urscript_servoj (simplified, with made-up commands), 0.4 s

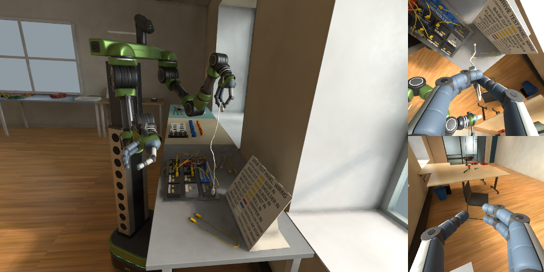R joints 38 8 127 -1 -63 100, 472 -635 426, 15 -93 -35, -98 -20 9, 24, tips 0 -21 145, 12 20 146, -12 20 147. L joints -29 56 96 4 -106 -166, 608 -117 560, 0 -22 -97, 92 -37 9, 0, tips 0 10 144, 12 2 140, -12 -14 146. Torso joints 751. Base. Camera 896 -1112 738, -34 88 -32, 93 37 5
right: servoj([0.6547, 0.1362, 2.2097, -0.0104, -1.1006, 1.7410])
right: rq_move(206)
right: set_thumb([0.000, -0.021, 0.145])
right: set_index([0.012, 0.020, 0.146])
right: set_middle([-0.012, 0.020, 0.147])
left: servoj([-0.5143, 0.9813, 1.6732, 0.0676, -1.8451, -2.8962])
left: rq_move(255)
left: set_thumb([0.000, 0.010, 0.144])
left: set_index([0.012, 0.002, 0.140])
left: set_middle([-0.012, -0.014, 0.146])
set_torso([0.751])
set_base([0.000, 0.000, 0.0000])

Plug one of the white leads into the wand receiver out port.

right: servoj([0.6557, 0.1363, 2.2092, -0.0092, -1.1003, 1.7404])
left: servoj([-0.5748, 0.9553, 1.6499, 0.0526, -1.7559, -2.8291])
left: set_thumb([0.000, -0.008, 0.136])
left: set_index([0.012, 0.007, 0.138])
left: set_middle([-0.012, 0.015, 0.130])
set_base([0.000, 0.000, -0.0002])
